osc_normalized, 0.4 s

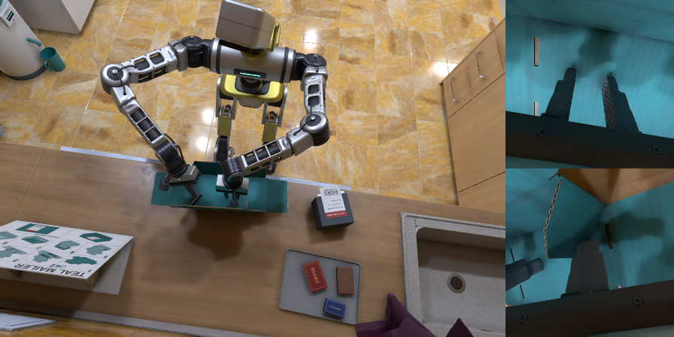R 532 -134 31, 38 44 -81, 8 -89 -45, 0. L 511 -1 16, 11 0 -99, 2 -100 0, 30. Base. Camera 836 63 1120, -37 0 -93, -14 99 5

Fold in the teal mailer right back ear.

[0.045, 0.099, -0.007, -0.023, 0.001, 0.004, 1.00, 0.000, 0.000, 0.000, 0.000, 0.000, 0.000, 0.45, 0.000, 0.000, 0.000]
